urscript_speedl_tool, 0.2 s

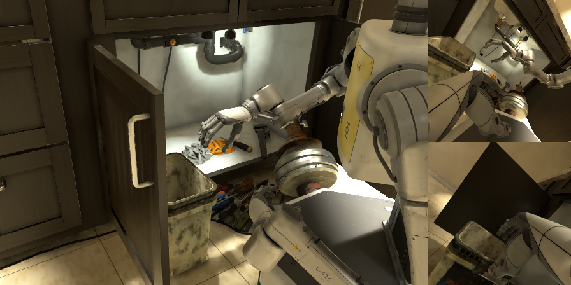R 25 547 1014, -45 87 -20, -76 -49 -43, 69, tips 12 8 134, 25 93 136, 6 94 136, -11 94 132. L 208 586 794, 73 24 64, 65 2 -76, 71, tips 11 -7 134, 25 -94 135, 6 -95 135, -11 -95 131. Base. Camera 820, 2 47 88, 100 -4 0

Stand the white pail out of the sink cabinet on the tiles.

halt
